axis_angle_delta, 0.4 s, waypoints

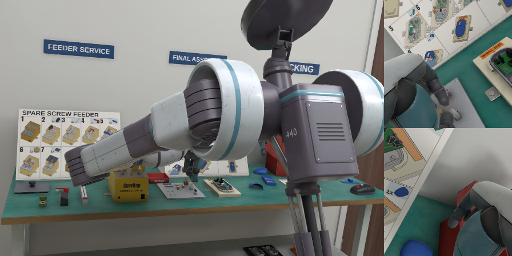R 868 -479 122, -10 -18 -98, 86 -50 0, 40, tips 21 16 153, 21 100 155, 9 54 93. L 666 -20 49, 1 1 -100, -99 10 -1, 2, tips 24 -42 134, 27 -75 135, 9 -54 92. Base. Camera -741 604 563, 90 -39 -19, -38 -92 9

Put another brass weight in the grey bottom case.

right position: 0.0 0.0 0.0; gripper: 4.1; thumb: 0.0 0.1 0.0; index: 0.0 -0.1 0.0; middle: 0.0 0.0 -0.1
left position: 1.7 6.7 0.0; rotation: -0.88 0.46 -0.07 0.7; gripper: 0.2; thumb: 0.0 -0.1 0.0; index: 0.0 0.1 0.0; middle: -0.1 0.0 0.0
base: 0.0 0.0 0.0
